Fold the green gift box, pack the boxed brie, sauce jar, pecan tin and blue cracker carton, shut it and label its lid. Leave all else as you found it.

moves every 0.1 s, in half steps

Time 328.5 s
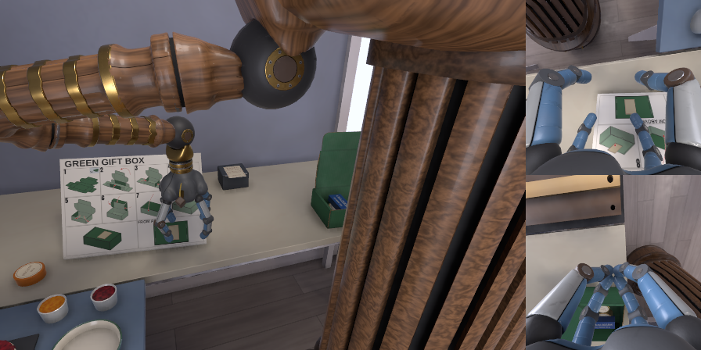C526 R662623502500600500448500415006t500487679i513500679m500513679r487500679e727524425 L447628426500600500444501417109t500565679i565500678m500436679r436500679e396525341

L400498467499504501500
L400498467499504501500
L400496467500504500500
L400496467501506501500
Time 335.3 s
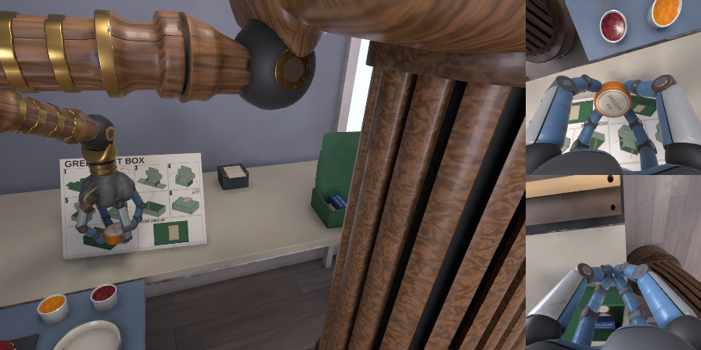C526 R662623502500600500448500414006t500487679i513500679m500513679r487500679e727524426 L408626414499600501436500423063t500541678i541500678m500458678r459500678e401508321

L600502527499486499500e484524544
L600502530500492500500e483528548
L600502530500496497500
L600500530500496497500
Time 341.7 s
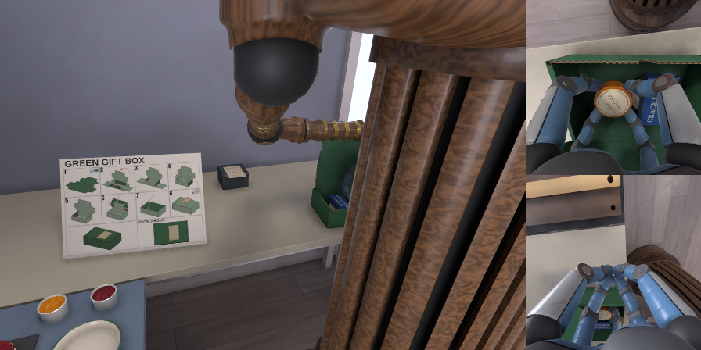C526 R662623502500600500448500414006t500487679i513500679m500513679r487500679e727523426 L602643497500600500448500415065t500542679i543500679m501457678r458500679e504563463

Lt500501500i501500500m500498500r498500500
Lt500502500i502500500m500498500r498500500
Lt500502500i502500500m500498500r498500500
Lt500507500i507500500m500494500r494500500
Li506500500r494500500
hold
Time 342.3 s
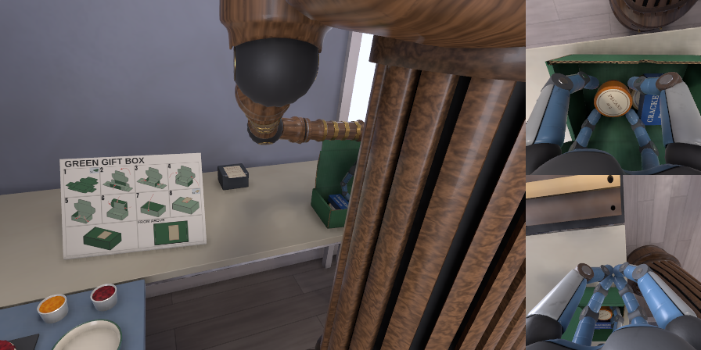C526 R662623502500600500448500414006t500487679i513500679m500513679r487500679e727523426 L602643497500600500448500415080t500550679i550500679m501451678r451500679e504563463

hold
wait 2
L499492496
L499478496
L494458491
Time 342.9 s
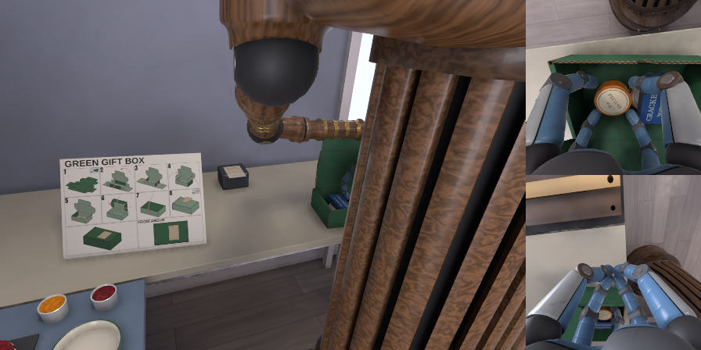C526 R662623502500600500448500414006t500487679i513500679m500513679r487500679e727523426 L602641497500600500448500415081t500550679i550500679m501450678r450500679e503562463

L490436484e489474514
L482434479500508500500e476472513
L470450476503518497500e463482508
L463470474504526496500
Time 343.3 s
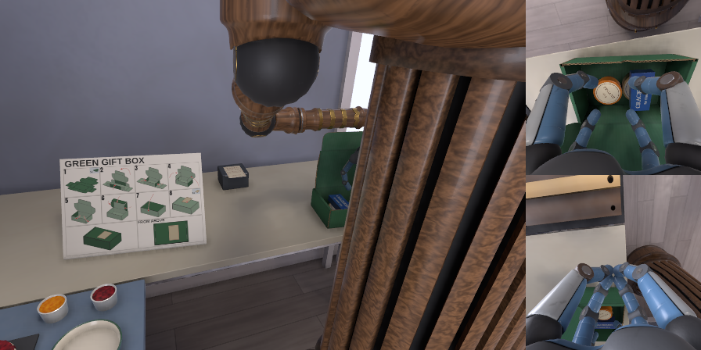C526 R662623502500600500448500414006t500487679i513500679m500513679r487500679e727523426 L598629493501600502442502418081t500550679i551500679m501450678r450500679e496558465

L462482476506532497500
L462490476506534497500
L463494474506534497500
L463492474506534497500
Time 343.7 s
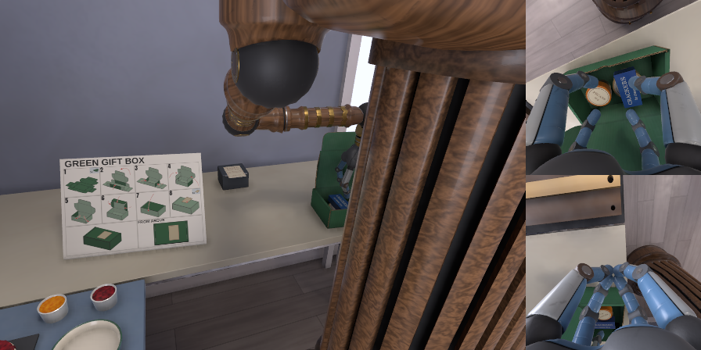C526 R662623502500600500448500414006t500487679i513500679m500513679r487500679e727523425 L590626488505600507423508436081t500550679i551500679m501450678r450500679e484558463

L463490474506534494500e449490491
L463492474506534494500e445488490
L462492473507534496500
L462490473507534496500
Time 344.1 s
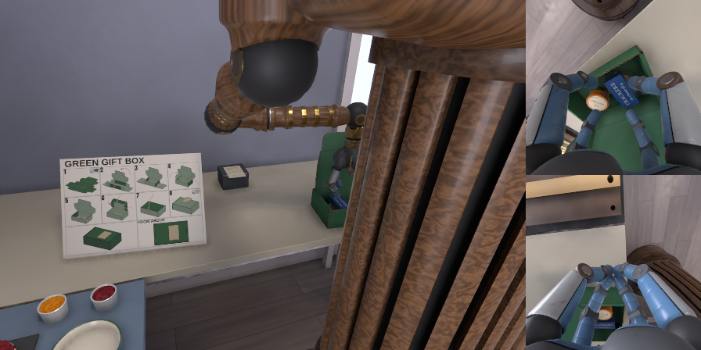C526 R662623502500600500448500414006t500487679i513500679m500513679r487500679e727523425 L582625483511599510410514460081t500550679i551500679m501450678r450500679e471556461

L462490473506534497500
L460492472506534497500
L460490472506534494500
L458490472507534496500
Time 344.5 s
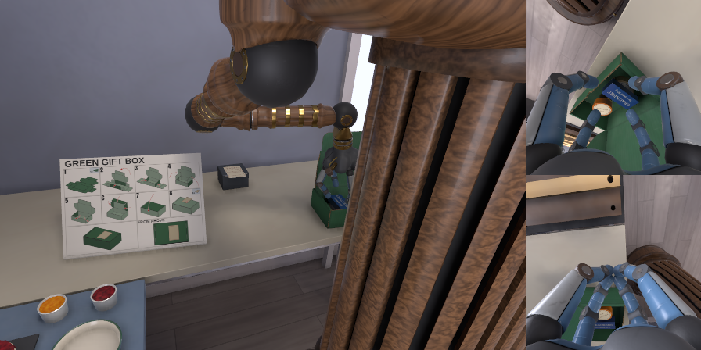C526 R662623502500600500448500414006t500487679i513500679m500513679r487500679e727523425 L574623477517598512403519486081t500550679i551500679m501450678r450500679e458553456

L456490476507534496500e443476480
L455490477504534496500
L452488477504534496500
L449490477507534496500
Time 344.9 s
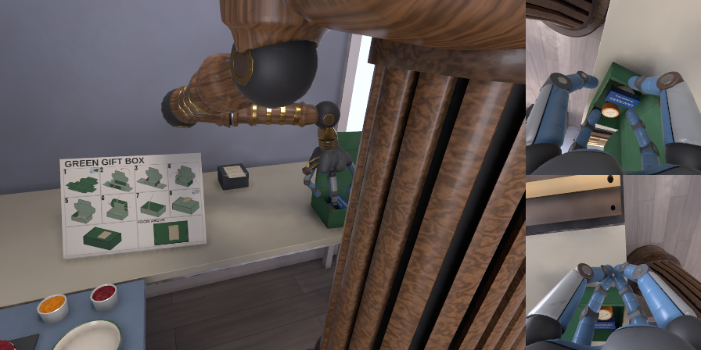C526 R662623502500600500448500414006t500487679i513500679m500513679r487500679e727523425 L564620472524596511403522514081t500550679i551500679m501450678r450500679e444548450

L445490481507534496500
L441488486507534496500
L435488491507534496500
L431488498506534494500
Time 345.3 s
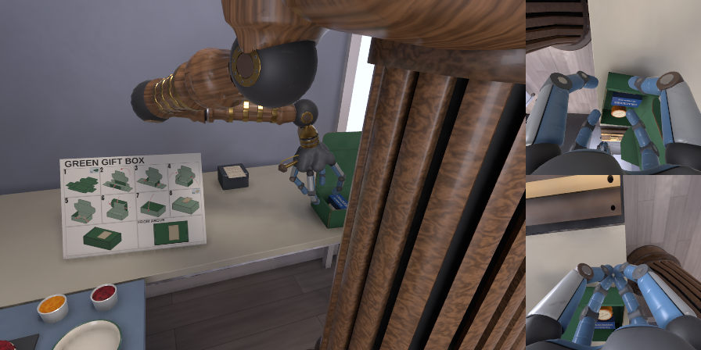C526 R662623502500600500448500414006t500487679i513500679m500513679r487500679e727523425 L551618469530595510412524540081t500550679i551500679m501450678r450500679e428542440

L429488511504532493500e435458446
L441488528503530486500e446466449
L460486551500526477500
L473486564499522473500
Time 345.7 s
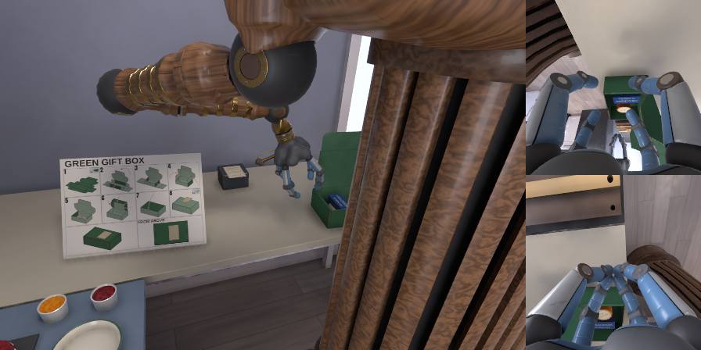C526 R662623502500600500448500414006t500487679i513500679m500513679r487500679e727523425 L539615475542591504426531560081t500550679i551500679m501450678r450500679e416536428

L477484568500522472500
L479484566502522470500
L479486566502522470500
L477486565501522473500
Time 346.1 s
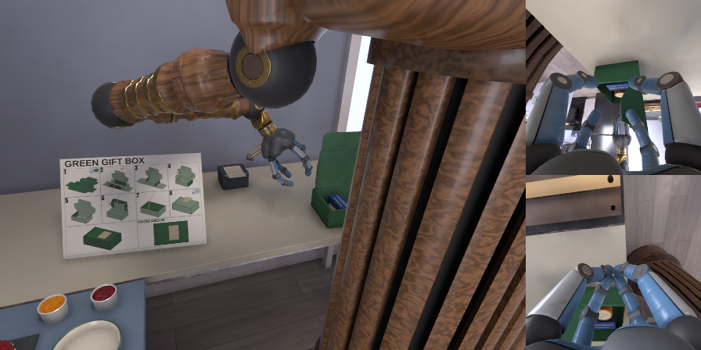C526 R662623502500600500448500414006t500487679i513500679m500513679r487500679e727523425 L535612491561579495447546571081t500550679i551500679m501450678r450500679e416544423

L479486564501522473500e530546513
L481488558500520475500e532538521
L486490548501516479500e532532524
L490494530501510487500
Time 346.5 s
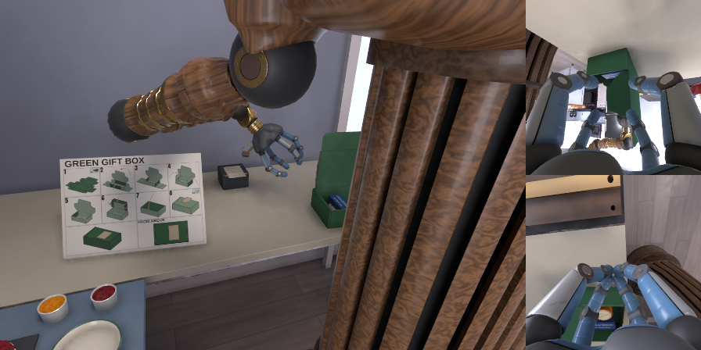C526 R662623502500600500448500414006t500487679i513500679m500513679r487500679e727523425 L531608504574566485468554578081t500550679i551500679m501450678r450500679e422553427

L496496510
L499498499501500499500
hold
hold
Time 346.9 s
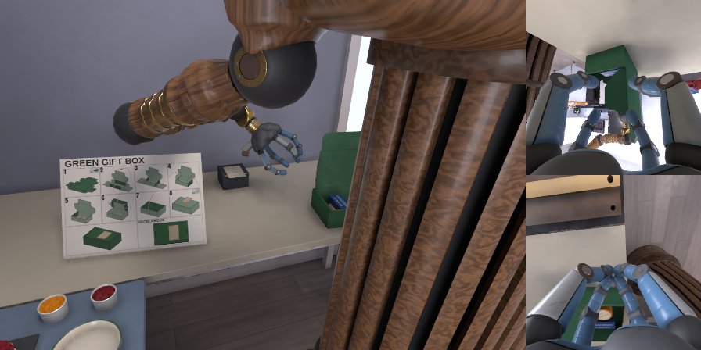C526 R662623502500600500448500414006t500487679i513500679m500513679r487500679e727523425 L531608505575564484471554579081t500550679i551500679m501450678r450500679e423554428

hold
R496498499 L496500499 B500499500
R493498499 L493498499 B499498500
R493498499 L490498499 B498497500
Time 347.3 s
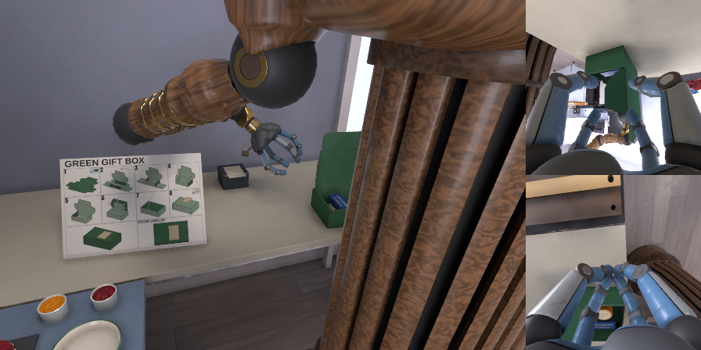C526 R662623502500600500448500414006t500487679i513500679m500513679r487500679e728524426 L531608506575564484471554579081t500550679i551500679m501450678r450500679e424554428

R490498499 L489498497 B498496500
R486498497 L489498497 B498494500
R484498499 L486498500 B497493500
R483498500 L483500500 B496493500
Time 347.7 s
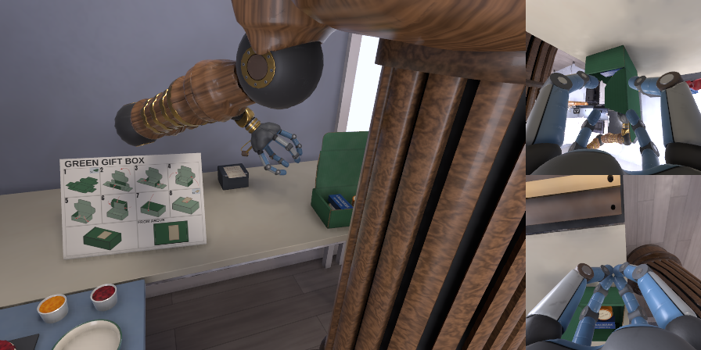C526 R662623502500600500448500414006t500487679i513500679m500513679r487500679e730524427 L531608506575564484470554579081t500550679i551500679m501450678r450500679e426554427

R482498499 L482498499 B496492500
R479498499 L480498497 B496491500
R477498500 L479498499e496492499 B496490500
R476498501 L475498500 B495489500
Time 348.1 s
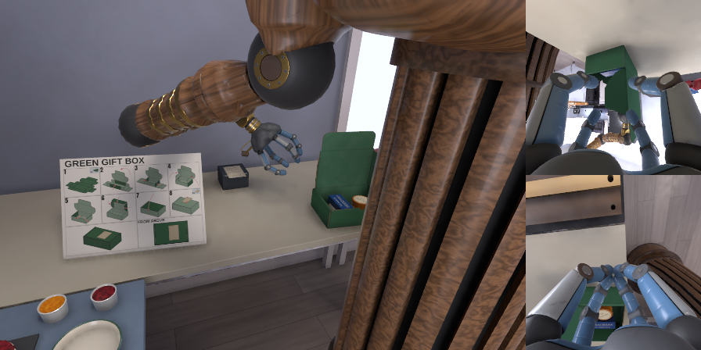C526 R662623502500600500448500414006t500487679i513500679m500513679r487500679e733525430 L531608505575564484471554579081t500550679i551500679m501450678r450500679e429553425

R475498500 L473500501 B495489500
R473498499 L472500500 B494488500
R470498498 L470498498 B494487500
R469498500 L470498499 B494487500
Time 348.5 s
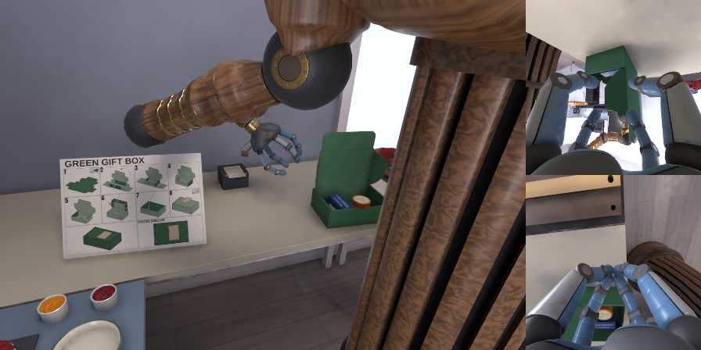C526 R662623502500600500448500414006t500487679i513500679m500513679r487500679e738527434 L530608505575564484470554579081t500550679i551500679m501450678r450500679e433553422

R469498500 L470498501e496490501 B494487500
R467498501 L467498501 B493486500
R467498501 L466498500 B493485500
R467498501 L467500498 B493485500
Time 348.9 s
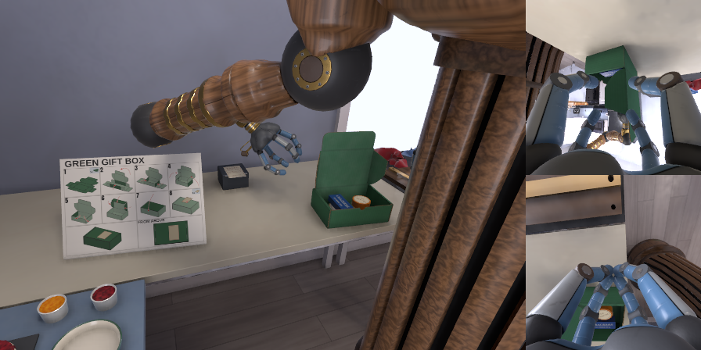C526 R661623502500600500448500414006t500487679i513500679m500513679r487500679e742529440 L530608505575564484471554579081t500550679i551500679m501450678r450500679e438552420

R467498501 L467498501 B493485500
R466498500 L467498501 B493485500
R466498500 L466498500 B493485500
R466498500 L466500500e496490501 B493485500
